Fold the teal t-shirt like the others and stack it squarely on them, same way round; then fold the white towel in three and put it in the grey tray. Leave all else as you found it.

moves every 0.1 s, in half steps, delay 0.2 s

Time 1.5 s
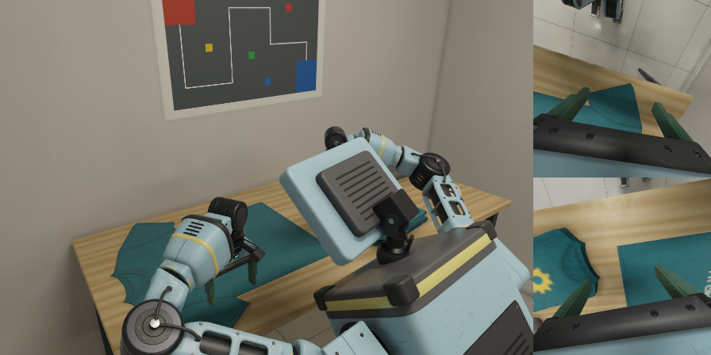C523 R554650542500600500422499438110e626618527 L478660440499600500422499437110e452626370

hold
R499502502500502500500 L496502502500504500500
R497506503500508500496 L489504506500508500496
R496512505500514500500 L482508508500512500500
R495514506500518500497 L477510512500516500497
R493516508500520500500 L470512514500520500500
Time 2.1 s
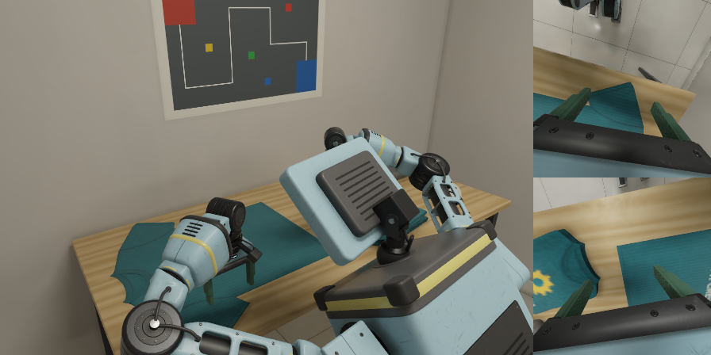C523 R554651542500600500418499442106e626619527 L476661441499600500419499442106e452627370

R493520508500524500497 L466516515500526500497
R492524509500528500500 L463518518500528500500
R491524511500530500496 L460518519502530501496
R491524511500530500500 L459518520502530501500
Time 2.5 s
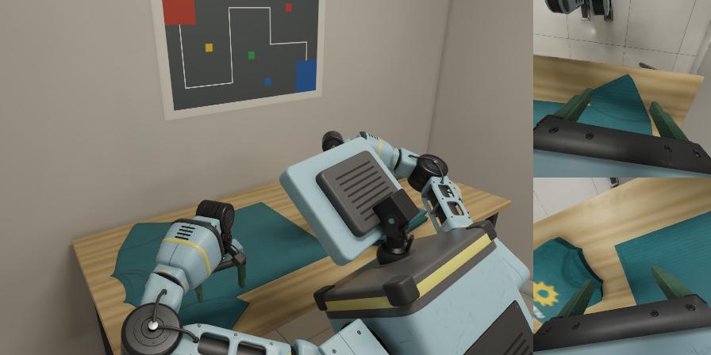C523 R552655544500600500409500458100e625620528 L469665444500600500409500458100e451630372

R492526509500530500496 L457518519500530500496
R491526511500530500500 L459518520500530500500e498508511
R492524512500530500497 L459518520500530500497e499504510
R492524512500530500500 L457518519502530501500
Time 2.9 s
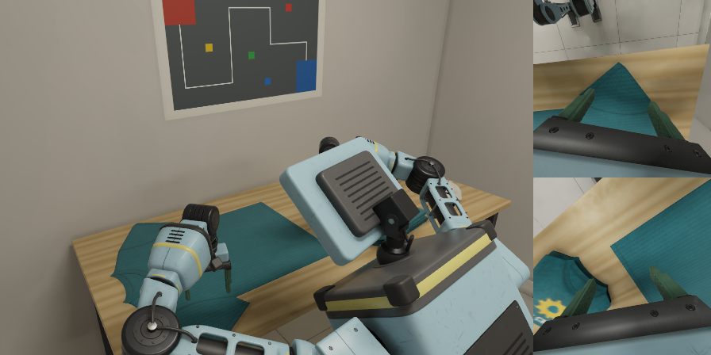C523 R550661547500600500402500481092e623622529 L459668448500600500402500480092e450633374

R491526511502530501496e494502500 L457520519502532501496
R491524511502530501500 L459518520500532500500
R492524509500530500496 L459518520499530502496
R491526511500530500500 L458518522500530503500
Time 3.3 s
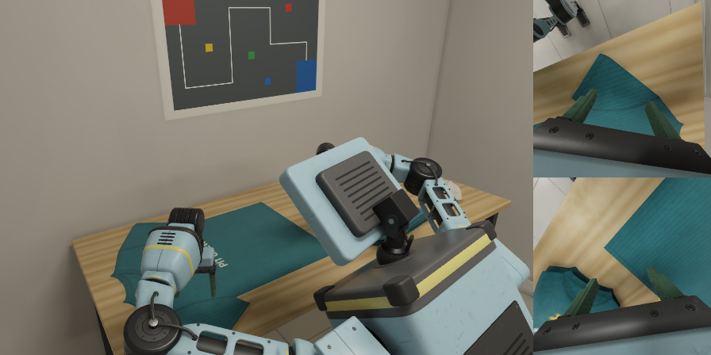C523 R548666549499600500400499504085e622623529 L450673453500600500400500504085e450635377

R491526511500530500497 L459518520502530501497
R491524511500532500500 L457518519500530500500
R491524511500530500496 L457518519500530500496
R491524511500530500500 L459520520500532500500
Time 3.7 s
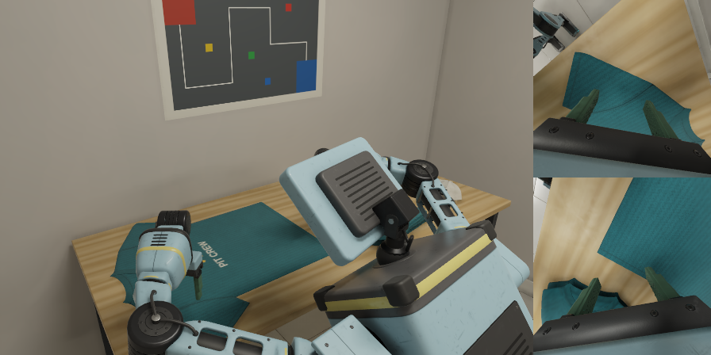C523 R546672551500600500404500528078e620625530 L441676457500600500404500527078e450638382

R491526511500530500496 L459518520502532501496
R492524509500530500500 L459518520502530501500e505500525
R491524511502530501497 L457518519500530500497
R492526512502530501500 L459516520502530501500
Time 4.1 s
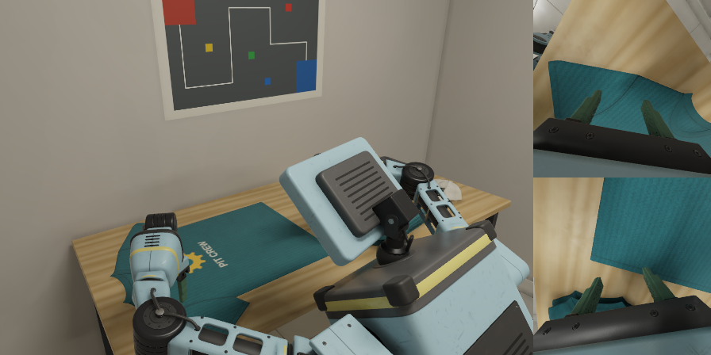C523 R544678554500600500415500552067e618627530 L430681462500600500415500552067e450639388

R492526512500530500497 L457520519500530503497
R491522511500530500500 L457518519499530502500
R492522509500528500497e489500498 L460516519500528500497
R493522508500524500500e491500498 L467514517502526501500
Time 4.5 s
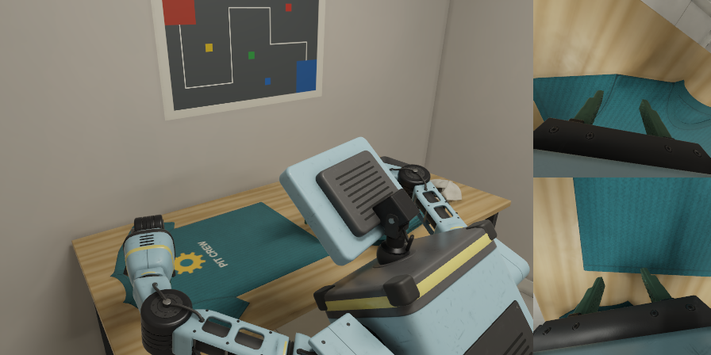C523 R542684556500600500429500571061e615629530 L421685466500600500429501570061e452641396

R493516508500522500500 L471512515502522501500
R495514506500518500500 L475510510500516500500
R496512505500514500500 L481508510499514502500
R497508503500508500500 L488506505
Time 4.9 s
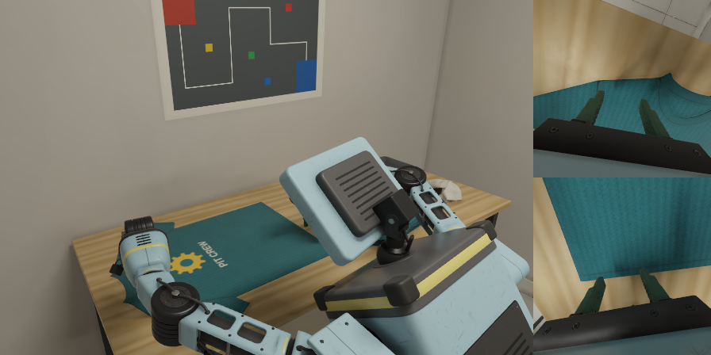C523 R541687558500600500440500580061e613630530 L415687469501600500440500580061e454643403

L496502502502504501500
hold
L500500500500500500500
hold
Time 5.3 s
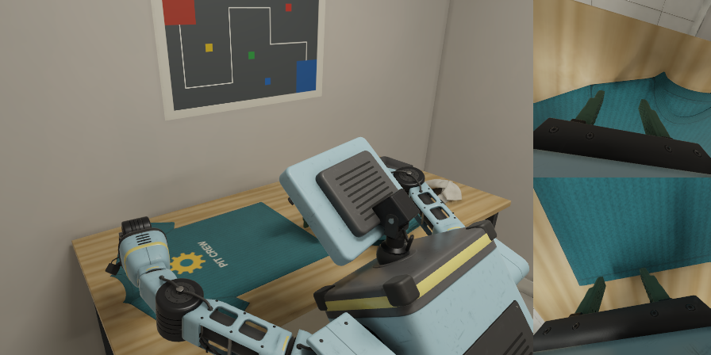C523 R541688558500600500443500582061e612631530 L414688470500600500443500582061e455643405

hold
R500504500 L500504500
R502510501 L499510502
R502518501 L500518503
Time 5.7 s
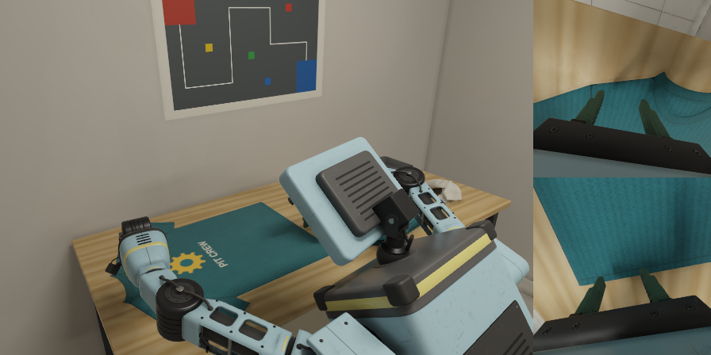C523 R541688558500600500443500582061e613631530 L414688470500600500443500582061e455643405

R500522503 L502522504
R500524503 L500522503
R500524503 L499522502
R500522503 L500522503500498500500
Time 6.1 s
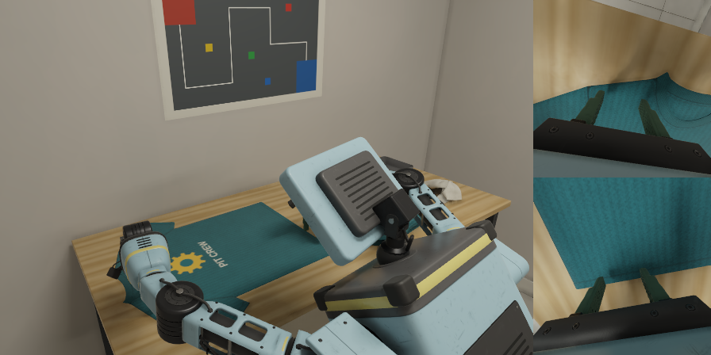C523 R541693559500600500443500582061e613633531 L414693470500600500443500582061e455645405

R502518501 L500520503
R502512501 L500512503
hold
L500500500500500500497
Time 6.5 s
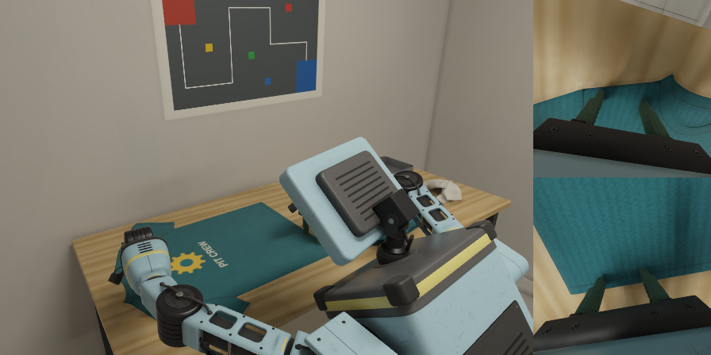C523 R541697559500600500443500582061e613635531 L414697471500600500442500582061e455648405

hold
L500500500500500500490
hold
L500500500500500500510
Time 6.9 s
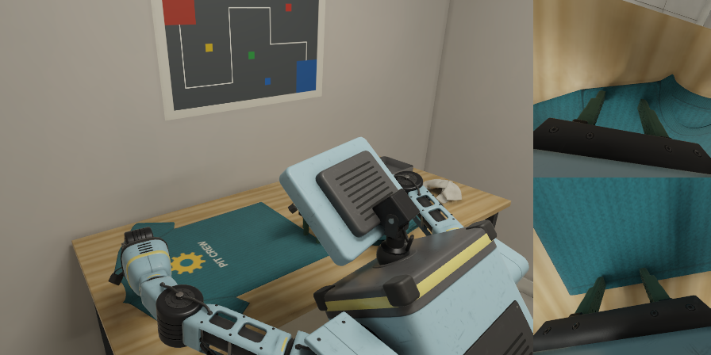C523 R541697559500600500443500582061e613635531 L414697471500600500442500582050e455648405

hold
hold
hold
R500502500 L500502500
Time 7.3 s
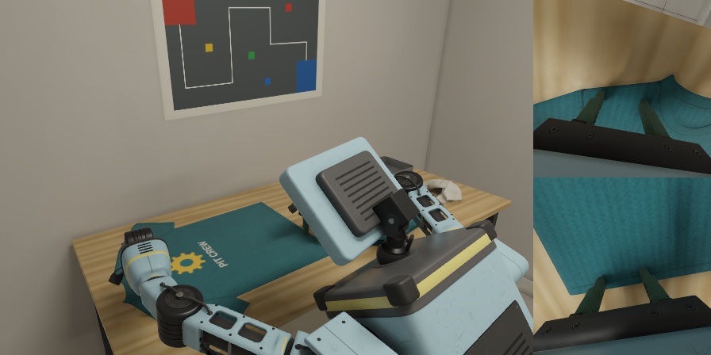C523 R541697559500600500443500582061e613635531 L414697471500600500442500582060e455648405

R500504500 L500504500
R500506500 L500506500
R500508500 L500508500
R500508500 L500508500
R499508502
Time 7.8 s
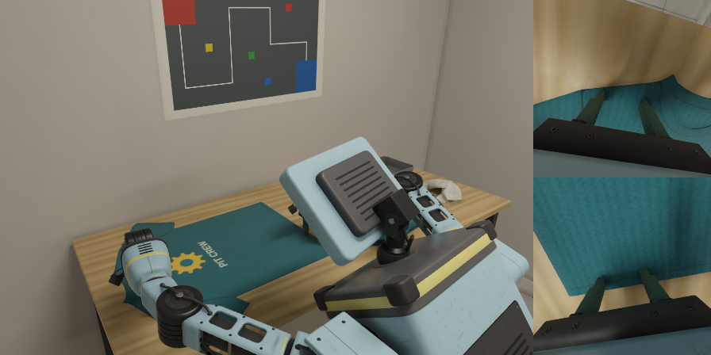C523 R541698559500600500443500582061e613635531 L414698471500600500442500582060e455648405

R499508502500500500497
R500508500500500500496
hold
R500508500500500500503
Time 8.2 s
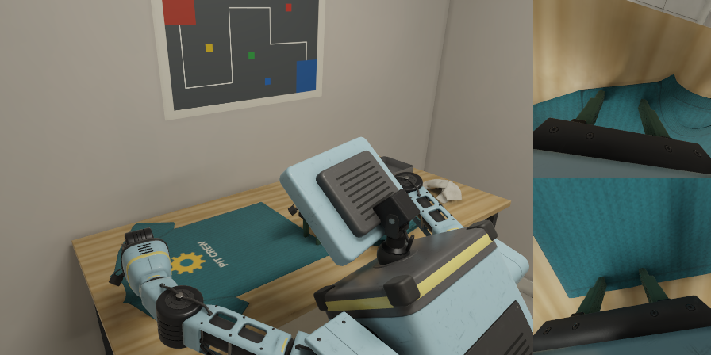C523 R541699559500600500443500582057e613636532 L414698471500600501442499582060e455648405

hold
R502508501500500500495 L500508500498500499495
hold
hold
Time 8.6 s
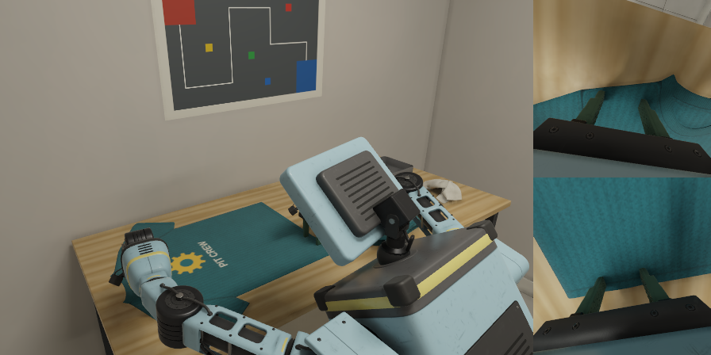C523 R541699559499600500443499582055e613636532 L414698471500600500442500582055e455648406

hold
R500508500500500500494 L498508499498500499493
hold
R499508502500500500496 L500508500499500502496
hold
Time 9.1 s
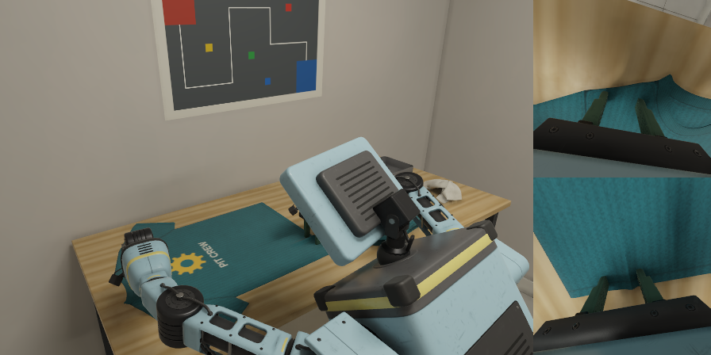C523 R541699559499600500443499582049e613636532 L414698471500600501442500582048e455648406

R502508501501500498497 L498508499498500499500
hold
R499508502498500499497 L498510499498500499495
hold
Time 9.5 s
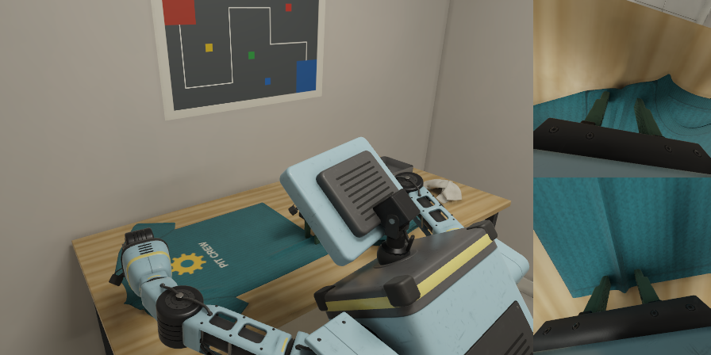C523 R541699559499600501443499582043e613636532 L414698471500600501442500582045e455648406

R500508500500500500495 L500508500497500500495
hold
hold
hold
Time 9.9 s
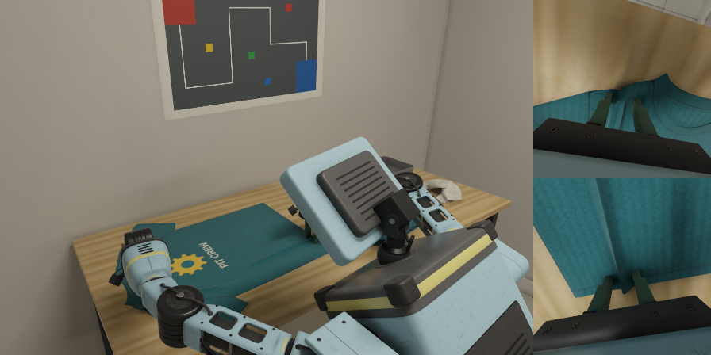C523 R541699559499600500443499582035e613636532 L414698471500600500442500582035e455648406

hold
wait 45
R502510501500500500493 L498508499500500500493
hold
R499508502 L498510499498500499500
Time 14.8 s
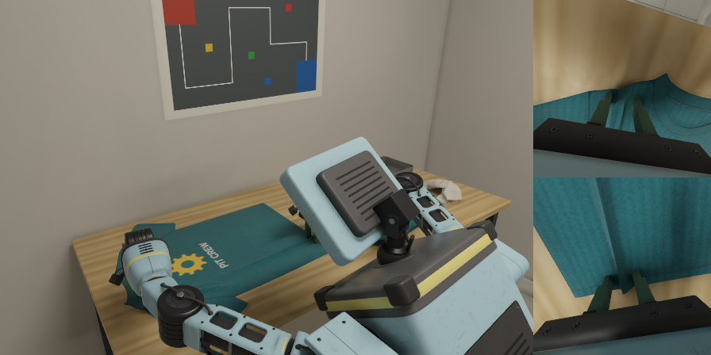C523 R541699559499600500443499582031e613636532 L414697471500600500442499582029e455648406

R499508502
R500508503498500499496 L500508500498500499496
hold
R500508500501500498495 L498508499498500499495
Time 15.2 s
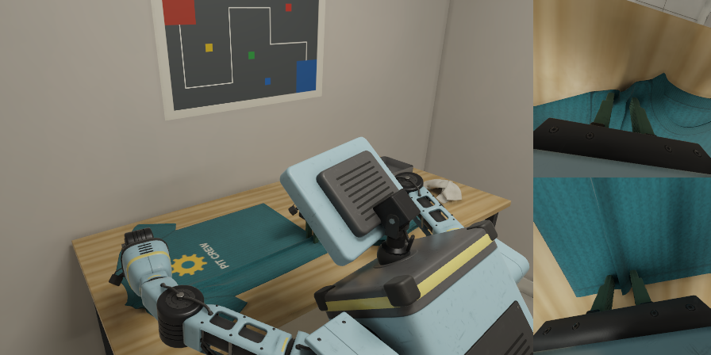C523 R541699559499600500443500582024e613636532 L414698471500600500442500582025e455648406

hold
R500508500500500500495 L498510499499500502493
hold
R502508501498500499492 L500508497498500499494
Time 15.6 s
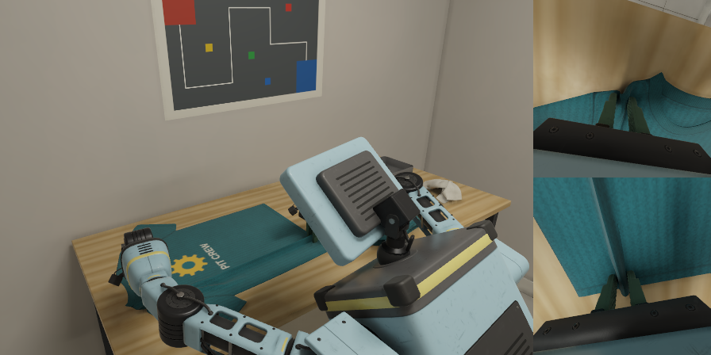C523 R541699559499600501443499582015e613636532 L414698471500600501442499582014e455648406

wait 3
R500510500
hold
R500508500
R500508500500500500500
hold
hold
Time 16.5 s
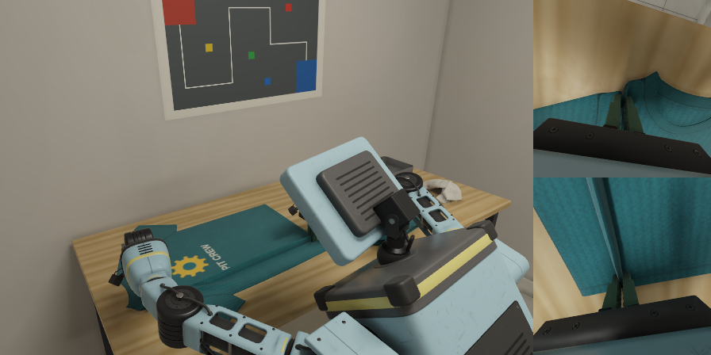C523 R541699559500600500443500582005e613636532 L414698471500600501442500582007e455648406

R502508501498500499495
hold
hold
hold
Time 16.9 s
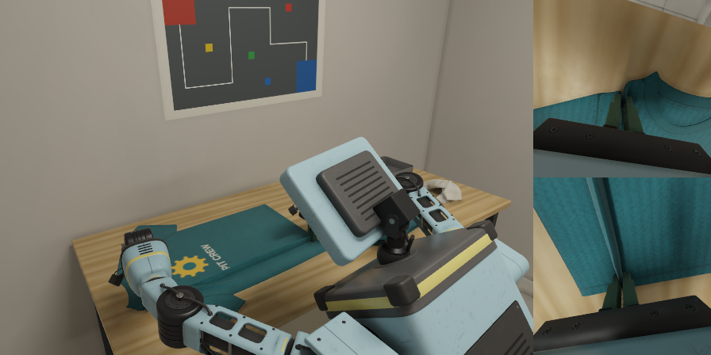C523 R541699559499600500443500582004e613636532 L414697471500600501442500582007e455648406

hold
hold
R500510500
hold
R500508500
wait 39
R500502503500500500500 L497502500
R500494503 L497494500500500500500
R500484503503500500500 L499484502502500501500
R499474502504500501500 L499476502502500504495
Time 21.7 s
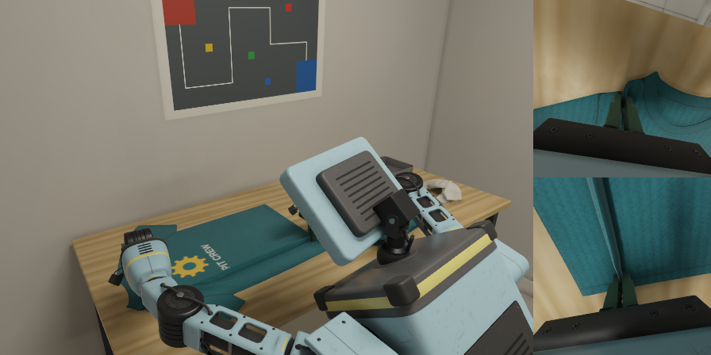C523 R541698559499600500443500582004e613636532 L414697471500600500442500582006e455648406

R499470502 L499472502
R499470504502500501500 L497472503502500501500
R497472503502500501500 L497472503
R499472502503500503500 L497470500502500501500
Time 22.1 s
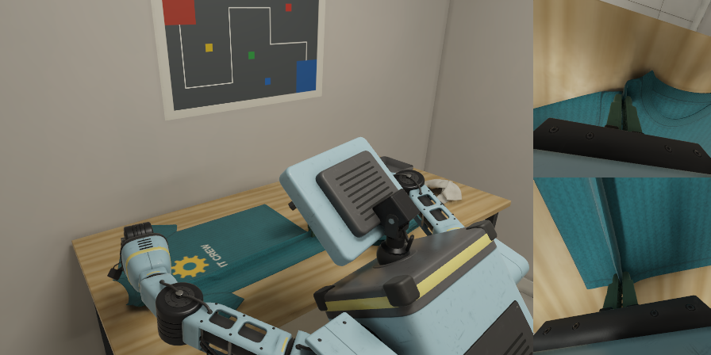C523 R541692560499600502443497582004e613633531 L413691472498600502443498582004e455645406

R500470503 L499470502503502503500
R500470503502500501500 L497472503503502503500
R499472502503500500500 L497472503503500503500
R499472502504500501500 L499474502
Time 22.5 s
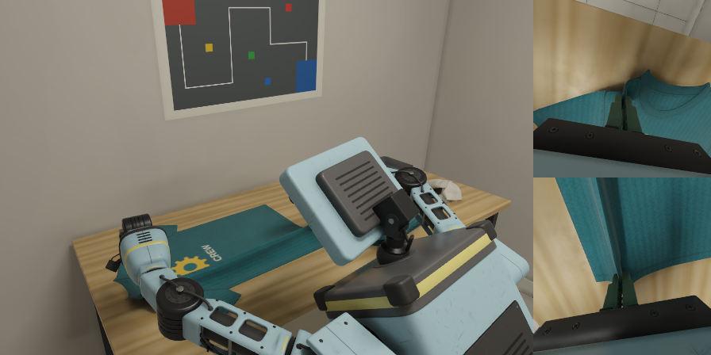C523 R540686560497600504443495582004e614631530 L413685472497600504443495582004e455642406

R499476502 L497478500502500501500
R500484503 L499482502
R500492503
hold
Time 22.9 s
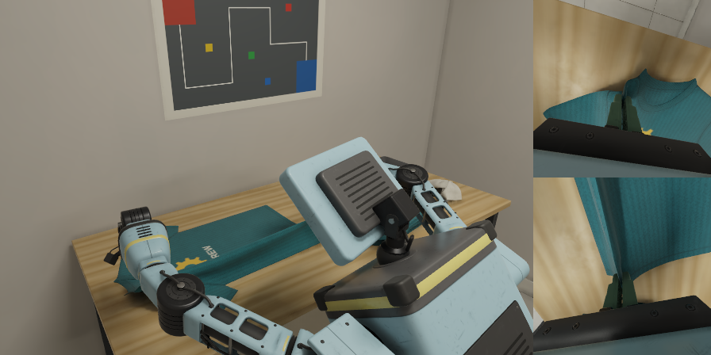C523 R540681561496600506443493582004e614628530 L413679472496600505443494582004e456640406

R500500500
L498500499
hold
hold
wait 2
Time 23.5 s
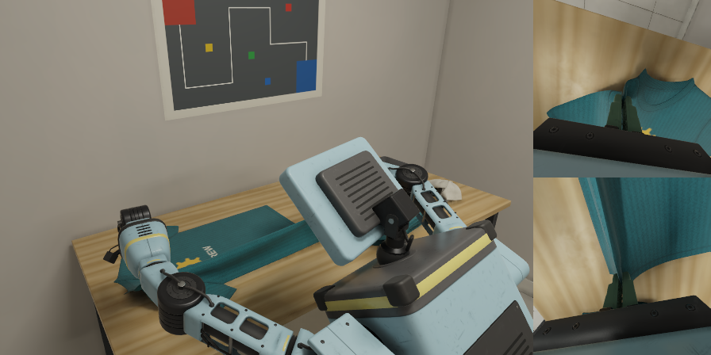C523 R540680561496600506443493582004e614628530 L412679472496600505443494582004e456640406

hold
R500492500502500501500 L499492502502500501500
R500482503503500503500 L497482503503500503500
R499472504505502504500 L497472503505500504500
R499466504507502504500 L497466503506500505500
R499462504507500504500 L497462503506500505500
R497460503506498505500 L495460503507500504500
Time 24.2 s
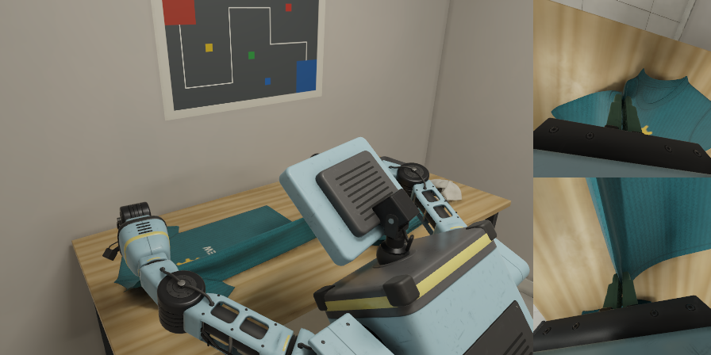C523 R540675562494599509444489582004e615626529 L412674473494599508443490582004e456638405

R498458506506500505500e505476491 L495458506509500505500e502476494
R498458506507500504500 L496456505508500507500e502474494
R496456505509500505500 L496458502506500505500e505478494
R498458506509500505500 L495460503507500504500
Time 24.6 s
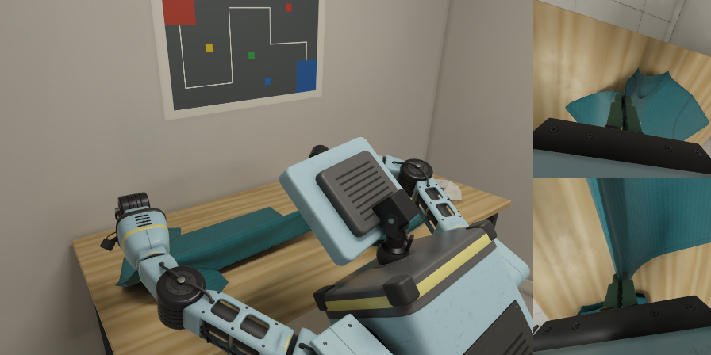C523 R539666563490599514444483581004e616621527 L411665474490599514444483581004e457633404

R499458507506500505500 L495458506509500505500
R499458507506500505500 L496456505508500507500
R499458504509500505500 L496458505506500505500
R499458504509500505500e500496500 L495458503506500505500
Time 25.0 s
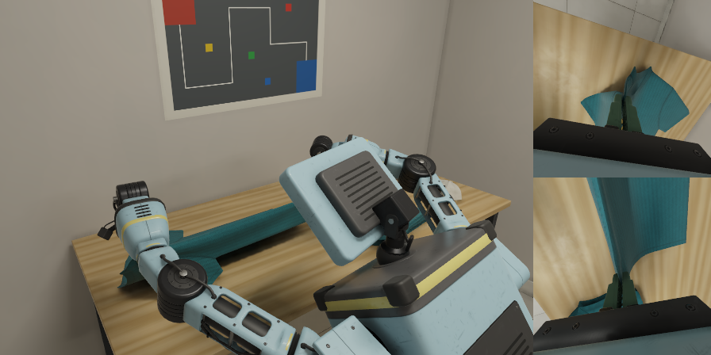C523 R539656564486597519444477580004e617618526 L410655475487597519445476580004e458629404

R498458506507502504500 L495458503508500507500
R499460507507502504500 L496456505508500507500
R498460506506500505500 L496460505506500505500
R499462504506500505500 L496464505506500505500
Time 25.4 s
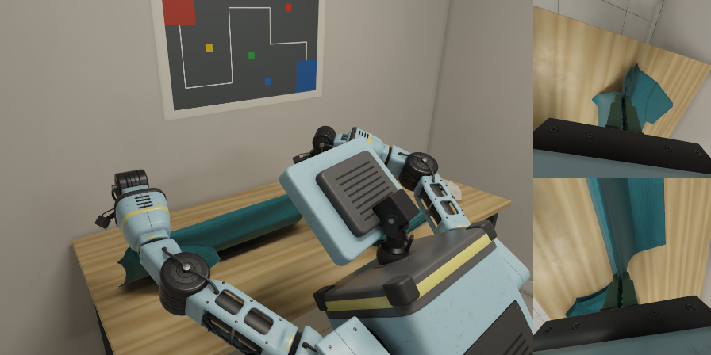C523 R538647565483596525446470579004e617616525 L409646476483595524446470578004e460625405

R499472504506500502500e497502500 L495472503505500504500
R497478503506500502500e497506503 L496480502503500503500
L499488502
R500496500 L498496499502500501500
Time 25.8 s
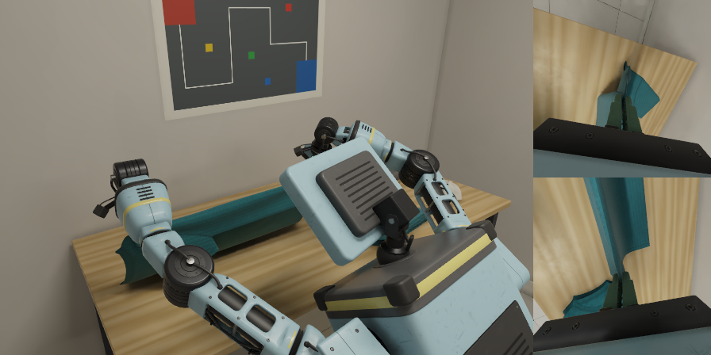C523 R538641566481594528447466577004e616615525 L409640476481594528446466577004e462622406

hold
L498500499
hold
hold
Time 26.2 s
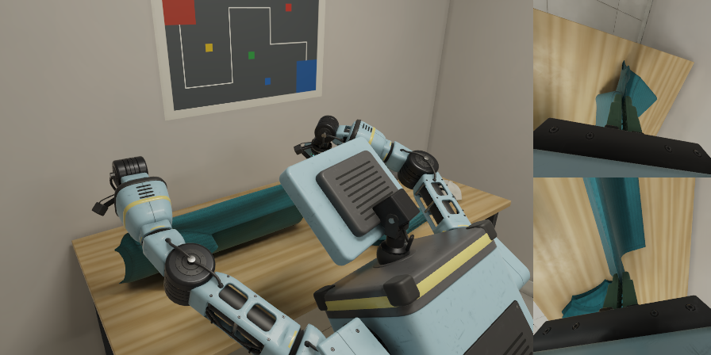C523 R538640566480594528447465577004e616615525 L409639476480594528447466577004e461622406

hold
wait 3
R505504494 L502504494
R512510486502500501500 L509510487502498501500
R515514479 L515516479503498503500
